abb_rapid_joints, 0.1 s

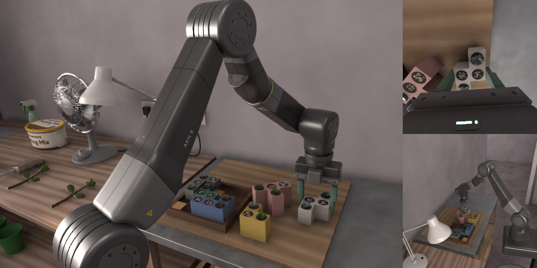R joints 24 52 75 0 54 -17, 553 -288 59, 0 0 -100, -12 -99 0, 71. Torso joints 480. Camera -231 -343 567, 84 41 -36, 41 -91 -9
MoveAbsJ [23.8,51.5,74.8,0.1,53.8,-16.9], vmax, fine, tool0;
g_MoveTo 70.6;
Set_torso [480.2];

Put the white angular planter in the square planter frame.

MoveAbsJ [23.3,48.2,74.7,0.1,57.1,-16.4], vmax, fine, tool0;
g_MoveTo 60.6;
